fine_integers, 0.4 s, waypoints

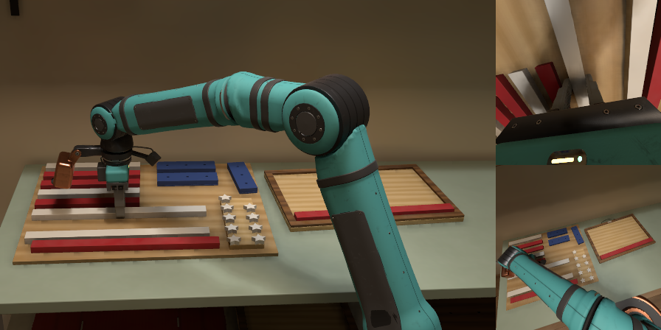R 435 704 31, 0 -2 -100, -96 -30 0, 27. Camera -910 201 823, 89 14 -43, 17 -98 5
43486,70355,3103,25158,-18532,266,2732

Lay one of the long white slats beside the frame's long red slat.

43893,69010,6502,25237,-18450,282,1950
